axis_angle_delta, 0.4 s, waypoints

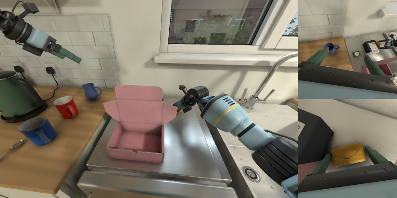R 732 -105 17, 42 33 -84, 62 -79 0, 107. L 627 375 345, 65 -31 -70, -43 -90 0, 110. Base. Camera 212 9 449, 82 8 -57, 10 -100 0

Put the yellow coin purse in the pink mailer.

right position: 0.0 0.0 0.0; gripper: 8.2
left position: 0.0 0.0 0.0
